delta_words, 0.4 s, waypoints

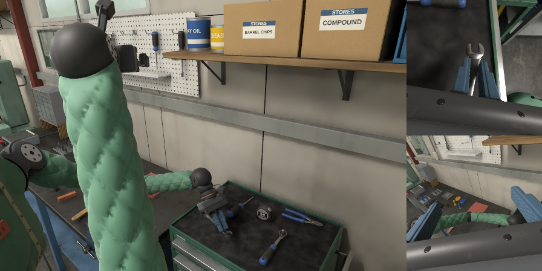R -191 74 607, -8 19 98, 100 -1 8, 110. L 48 740 829, 39 76 -52, -80 0 -60, 14. Camera 824, -1 39 92, 100 4 0

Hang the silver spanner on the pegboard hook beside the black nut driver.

R left 1 tipaway 0 L left 80 up 141 away 29 tipaway 6 cw 8 tipright 7 close 14
